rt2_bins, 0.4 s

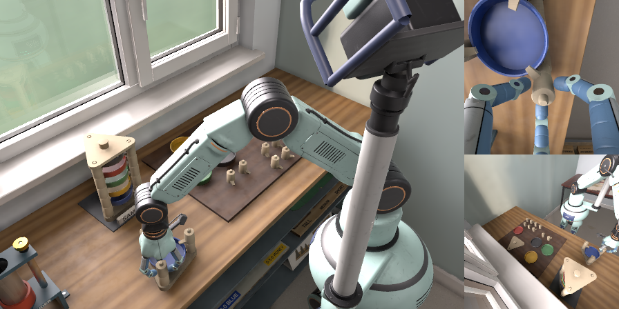R 343 432 101, 0 1 -100, -88 47 0, 34, tips 0 -24 146, 23 13 146, -21 13 146. Base. Camera -195 761 1041, 50 -56 -66, -74 -67 2

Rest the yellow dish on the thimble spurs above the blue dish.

0 146 108 159 128 128 116 66 128 100 128 153 142 128 103 142 128 128 128 128
